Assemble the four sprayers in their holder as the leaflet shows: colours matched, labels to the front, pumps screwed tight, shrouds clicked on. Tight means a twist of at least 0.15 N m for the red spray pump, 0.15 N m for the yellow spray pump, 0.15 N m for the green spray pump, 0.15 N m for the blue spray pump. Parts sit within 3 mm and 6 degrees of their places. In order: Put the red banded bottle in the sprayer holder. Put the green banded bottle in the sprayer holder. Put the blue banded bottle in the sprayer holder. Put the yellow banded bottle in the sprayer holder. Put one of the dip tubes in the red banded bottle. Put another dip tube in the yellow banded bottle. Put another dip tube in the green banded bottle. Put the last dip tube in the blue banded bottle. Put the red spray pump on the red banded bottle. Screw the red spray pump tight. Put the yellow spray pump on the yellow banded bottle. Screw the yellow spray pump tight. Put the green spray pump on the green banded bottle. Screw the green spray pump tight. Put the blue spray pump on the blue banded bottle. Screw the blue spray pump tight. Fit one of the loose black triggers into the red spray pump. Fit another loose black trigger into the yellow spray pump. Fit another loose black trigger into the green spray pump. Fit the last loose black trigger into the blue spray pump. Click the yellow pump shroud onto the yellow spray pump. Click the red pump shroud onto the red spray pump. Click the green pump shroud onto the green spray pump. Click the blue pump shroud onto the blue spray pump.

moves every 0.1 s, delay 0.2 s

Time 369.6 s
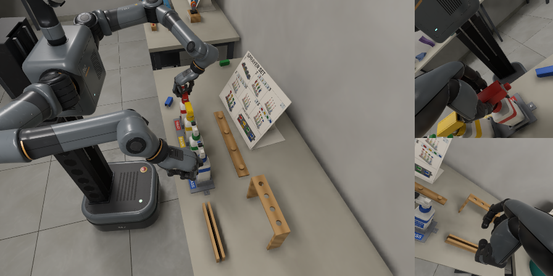C550 R480659351499600500600501507011t517527607i526565609m506544574r487540567e368610337 L472686478500600498597501524020t516471623i525435624m506435624r486457556e438622543

L499501501
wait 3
Lt502486496i499508498m500507497
Lt501500500i500501500m500501500
Lt500501500i500499500m500499500
Lt500501500i500498500m500498500
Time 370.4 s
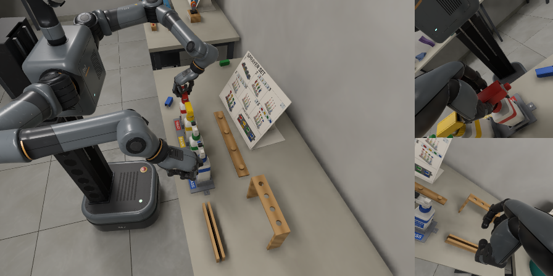C550 R480659351499600500600501507011t517527607i526565609m506544574r487540567e368610337 L471686478500600498597501524020t516472623i525435624m506435624r486457556e438622544

Lt500501500i500497500m500497500
L500501500t500502500i500497500m500497500
Lt500509500i501492500m500492500r500501504
Lt500512500i501488500m500488500r500501505
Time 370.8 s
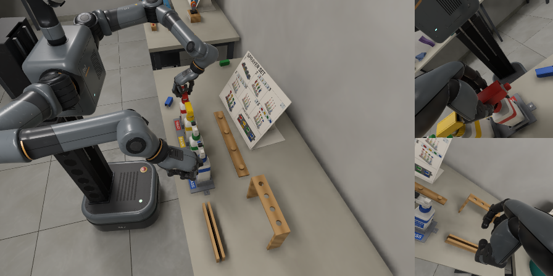C550 R480659351499600500600501507011t517527607i526565609m506544574r487540567e368610337 L471686478500600498597501524025t517474623i525433624m506433624r486457556e438622544

Lr500501505
Lr500501505
Lr500501505
Lr500501504
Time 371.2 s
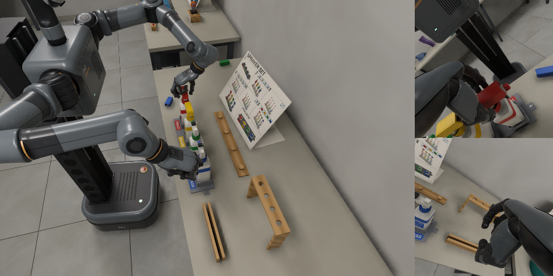C550 R480659351499600500600501507011t517527607i526565609m506544574r487540567e368610337 L471686478500600498597501524046t516484623i526422624m506422624r487458561e438622543

hold
Lr500500501
Lr500500501
L500499500
L500498500
L500498500
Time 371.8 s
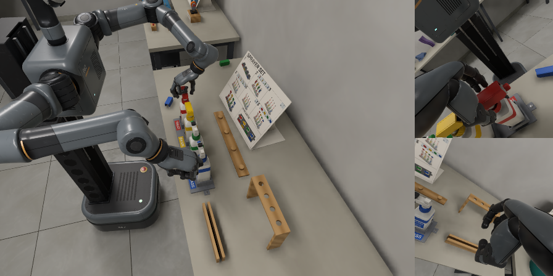C550 R480659351499600500600501507011t517527607i526565609m506544574r487540567e368610337 L471686478500600498597501524050t516487623i527420624m506420624r487460566e438622543

L500493500
L500483501
L499477510500496500500e494487510
L498477525500490501500e486484523
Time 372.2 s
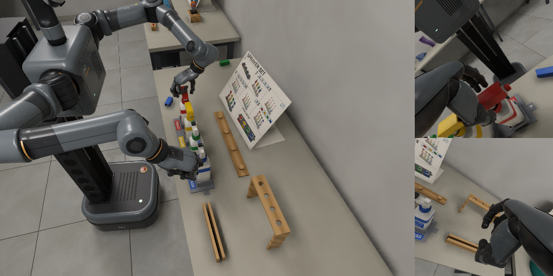C550 R480659351499600500600501507011t517527607i526565609m506544574r487540567e368610337 L472685478500600498597501524050t516487623i527420624m506420624r487460567e438621544

L497485538500486501500
L497499546500483500500
L497509550500482500500
L497514550501482500500e471499533
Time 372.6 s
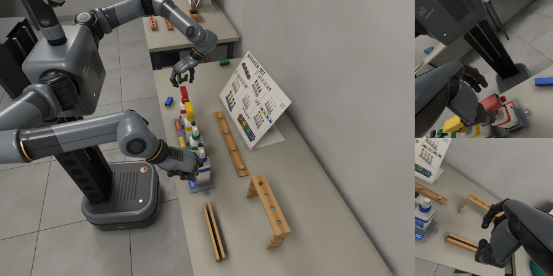C550 R480659351499600500600501507011t517527607i526565609m506544574r487540567e368610337 L471676487500600498593501537050t516487623i527420624m506420624r487460567e432616553

L497515549501482501500e470499529
L496515548500482501500e470500526
L496515549500482500500
L497515549501482500500
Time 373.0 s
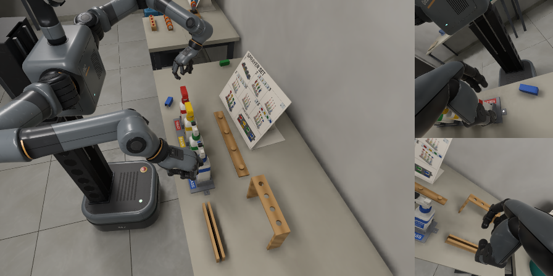C550 R480659351499600500600501507011t517527607i526565609m506544574r487540567e368610337 L470681510500600499579501561050t516487623i527420624m506420624r487460567e419616568

L497516549501482500500
L497516549501482500500
L497515548501482500500e476498511
L496515548500482500500e478498509
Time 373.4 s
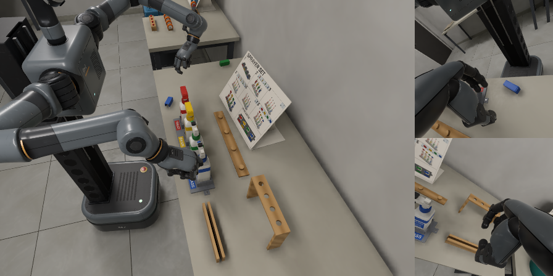C550 R480658351499600500600501507011t517527607i526565609m506544574r487540567e368610337 L468688532500600499559501581050t516487623i527420624m506420624r487460567e406617577

L497515549500482500500e481499507
L497515549501482500500
L497515549501482500500
L496515548500482500500
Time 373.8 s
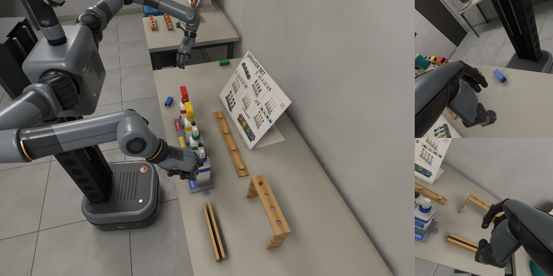C550 R480659351499600500600501507011t517527607i526565609m506544574r487540567e368610337 L467695554500600499534501594050t516487623i527420624m506420624r487460567e397617581

L496515548501482499500
L497515548501482499500
L497515549501482500500
L497516549500482500500
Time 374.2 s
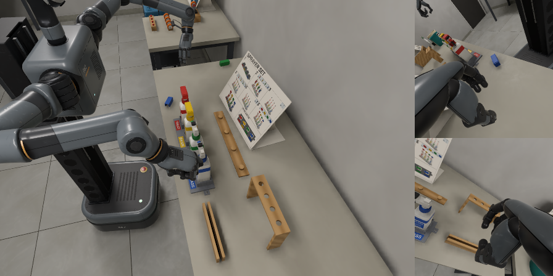C550 R480658351499600500600501507011t517527607i526565609m506544574r487540567e368610337 L465702575501600500506500600050t516487623i527420624m506420624r487460567e392619583

L497518548500483500500e507512498
L497520546501483499500e509514498
L499520536501486499500e508520499
L498522520501492500500e507520499
